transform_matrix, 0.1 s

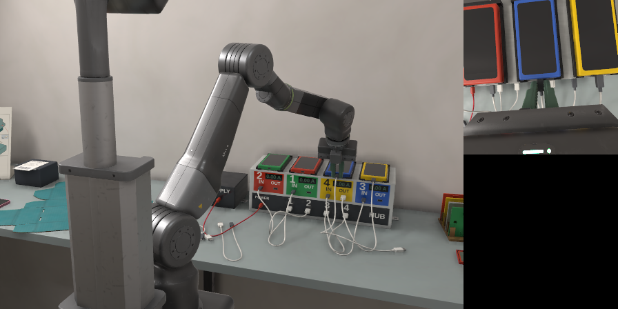R 672 -302 169, 43 0 -90, 0 -100 0, 11. Base. Camera -849 -439 641, 92 29 -27, 30 -95 1
matrix: 0.903 -0.003 0.429 0.672 -0.003 -1.000 -0.002 -0.302 0.429 0.001 -0.903 0.169; gripper: 0.011
base: 0.000 0.000 0.000

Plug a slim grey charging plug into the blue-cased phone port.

matrix: 0.903 -0.004 0.430 0.670 -0.003 -1.000 -0.002 -0.302 0.430 0.001 -0.903 0.169; gripper: 0.000
